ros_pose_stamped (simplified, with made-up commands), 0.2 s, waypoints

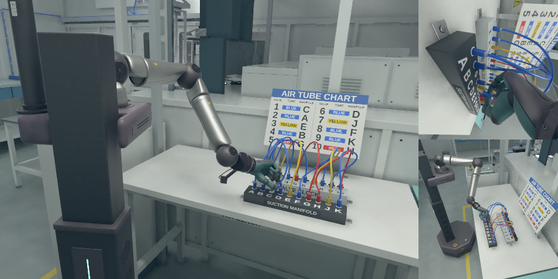R 213 -549 82, -32 -77 -54, 92 -38 0, 1, tips 18 35 106, 18 57 108, 7 45 62, -10 42 56, -22 41 51. Base. Camera -784 -372 554, 95 8 -29, 9 -100 2
pose: {position: {x: 0.2132, y: -0.5494, z: 0.0822}, orientation: {x: 0.730, y: 0.489, z: -0.398, w: 0.264}}
gripper: {position: 0.0007}
thumb: {thumb_x: 0.0178, thumb_y: 0.0353, thumb_z: 0.1058}
index: {index_x: 0.0185, index_y: 0.0569, index_z: 0.1078}
middle: {middle_x: 0.0065, middle_y: 0.0451, middle_z: 0.0625}
ring: {ring_x: -0.0099, ring_y: 0.0424, ring_z: 0.0561}
little: {little_x: -0.0216, little_y: 0.0413, little_z: 0.0511}
base: {forward: 0.0000, left: 0.0000, turn_left: 0.000}

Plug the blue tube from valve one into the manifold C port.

pose: {position: {x: 0.2421, y: -0.5515, z: 0.0784}, orientation: {x: 0.721, y: 0.502, z: -0.393, w: 0.270}}
gripper: {position: 0.0000}
thumb: {thumb_x: 0.0208, thumb_y: 0.0583, thumb_z: 0.0898}
index: {index_x: 0.0235, index_y: 0.0339, index_z: 0.0908}
middle: {middle_x: 0.0065, middle_y: 0.0452, middle_z: 0.0624}
ring: {ring_x: -0.0100, ring_y: 0.0426, ring_z: 0.0558}
little: {little_x: -0.0208, little_y: 0.0404, little_z: 0.0517}
